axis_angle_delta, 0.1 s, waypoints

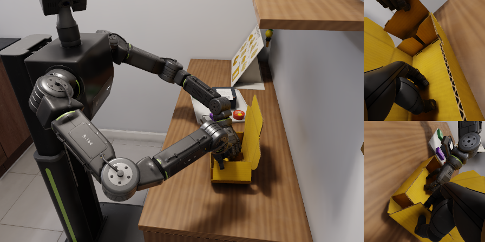R 558 -104 106, 29 -13 -95, 1 99 -13, 2, tips 13 24 91, 16 40 91, 5 38 53, -9 36 47, -18 35 43. L 581 70 16, 8 2 -100, -43 90 -1, 29, tips 13 -18 105, 17 -60 106, 4 -61 105, -11 -61 102, -23 -62 91. Base. Camera 526 -858 801, -12 82 -56, 99 13 -2

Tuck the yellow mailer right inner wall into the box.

right position: 0.2 -0.1 -0.2; rotation: -0.93 0.27 -0.24 0.3; gripper: 0.9; thumb: 0.0 -0.6 0.0; index: -0.1 0.9 0.1; middle: 0.0 0.0 0.0; ring: 0.0 0.0 0.1; little: 0.1 -0.1 0.1
left position: -0.2 -0.1 -1.7; rotation: -0.18 0.89 -0.41 0.3; gripper: 1.4; thumb: 0.5 -1.1 -0.2; index: 0.1 -0.9 0.1; ring: 0.0 0.0 0.0; little: 0.0 0.0 0.0
base: 0.0 0.0 0.0
